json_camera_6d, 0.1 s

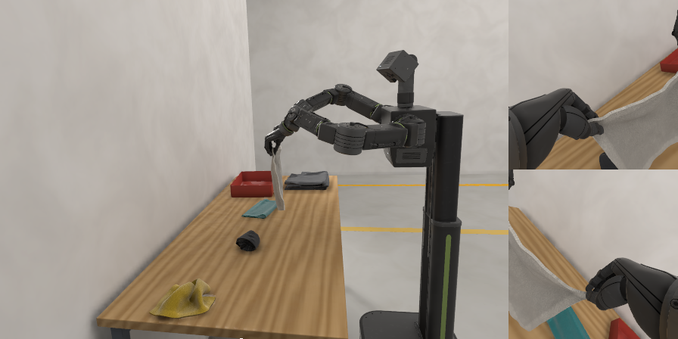R 120 -131 1804, -12 98 19, -99 -12 -2, 0, tips 12 39 102, 17 48 106, 4 46 104, -11 42 103, -23 43 92. L 78 -74 1567, -4 89 46, 95 18 -27, 0, tips 13 -32 106, 17 -44 106, 3 -43 107, -11 -39 102, -23 -40 92. Base. Camera 676, -6 -97 -22
{"right": {"position": [0.120, -0.131, 1.804], "rotation": [-0.007, 0.187, -0.982, -0.993, -0.116, -0.015], "gripper": 0.000, "thumb": [0.012, 0.039, 0.102], "index": [0.017, 0.048, 0.106], "middle": [0.004, 0.046, 0.104], "ring": [-0.011, 0.042, 0.103], "little": [-0.023, 0.043, 0.092]}, "left": {"position": [0.078, -0.074, 1.567], "rotation": [0.321, -0.422, 0.848, 0.946, 0.182, -0.268], "gripper": 0.000, "thumb": [0.013, -0.032, 0.106], "index": [0.017, -0.044, 0.106], "middle": [0.003, -0.043, 0.107], "ring": [-0.011, -0.039, 0.102], "little": [-0.023, -0.040, 0.092]}, "base": [0.000, 0.000, 0.000]}

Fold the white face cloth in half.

{"right": {"position": [0.120, -0.129, 1.804], "rotation": [-0.007, 0.187, -0.982, -0.993, -0.116, -0.015], "gripper": 0.000, "thumb": [0.014, 0.047, 0.098], "index": [0.017, 0.039, 0.102], "middle": [0.003, 0.045, 0.104], "ring": [-0.011, 0.043, 0.103], "little": [-0.023, 0.044, 0.092]}, "left": {"position": [0.078, -0.072, 1.567], "rotation": [0.321, -0.422, 0.848, 0.946, 0.182, -0.268], "gripper": 0.000, "thumb": [0.014, -0.053, 0.098], "index": [0.016, -0.033, 0.102], "middle": [0.004, -0.036, 0.103], "ring": [-0.011, -0.039, 0.102], "little": [-0.023, -0.040, 0.092]}, "base": [0.000, 0.000, 0.000]}
